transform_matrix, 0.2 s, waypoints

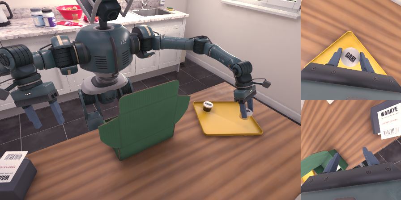R 430 -336 1059, 35 8 -93, -48 -84 -26, 70. L 639 439 933, 44 7 -89, 17 -98 1, 52. Base. Camera 938 -280 1473, -67 42 -61, 51 86 3
right matrix: 0.802 -0.485 0.350 0.430 -0.542 -0.836 0.084 -0.336 0.252 -0.257 -0.933 1.059; gripper: 0.070
left matrix: 0.879 0.174 0.443 0.639 0.158 -0.985 0.073 0.439 0.449 0.006 -0.893 0.933; gripper: 0.052
base: 0.000 0.000 0.000

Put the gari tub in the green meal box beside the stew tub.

right matrix: 0.802 -0.481 0.355 0.430 -0.540 -0.837 0.086 -0.336 0.256 -0.260 -0.931 1.059
left matrix: 0.879 0.172 0.444 0.560 0.156 -0.985 0.073 0.340 0.450 0.005 -0.893 0.962; gripper: 0.050
